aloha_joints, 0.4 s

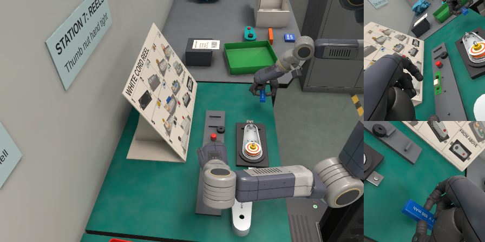R joints 4 -41 9 127 12 -49 -10, 282 -237 54, 0 0 -100, 100 -5 0, 9, tips 18 30 106, 18 62 108, 6 44 67, -10 41 59, -22 41 54. L joints 25 24 -7 79 62 -107 -86, 452 168 121, 4 -34 -94, -10 93 -34, 41, tips 15 -9 117, 15 -85 118, 6 -44 74, -10 -40 66, -21 -39 60. Torso joints 744. Base. Camera 459 691 794, 12 -72 -69, -99 -11 -6
[0.439, 0.415, -0.118, 1.377, 1.078, -1.865, -1.501, 0.42, 0.015, -0.009, 0.117, 0.015, -0.085, 0.118, 0.006, -0.044, 0.074, -0.010, -0.040, 0.066, -0.021, -0.039, 0.060, 0.063, -0.711, 0.150, 2.211, 0.202, -0.862, -0.173, 0.09, 0.018, 0.030, 0.106, 0.018, 0.062, 0.108, 0.006, 0.044, 0.067, -0.010, 0.041, 0.059, -0.022, 0.041, 0.054, 0.744, 0.000, 0.000, 0.000]

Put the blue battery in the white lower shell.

[0.438, 0.416, -0.118, 1.375, 1.078, -1.864, -1.502, 0.43, 0.015, -0.009, 0.117, 0.015, -0.085, 0.118, 0.006, -0.044, 0.074, -0.010, -0.040, 0.066, -0.021, -0.039, 0.059, -0.052, -0.525, 0.034, 2.226, 0.144, -1.066, -0.209, 0.06, 0.018, 0.031, 0.105, 0.018, 0.058, 0.107, 0.006, 0.045, 0.067, -0.010, 0.042, 0.059, -0.021, 0.041, 0.054, 0.744, 0.000, 0.000, 0.000]
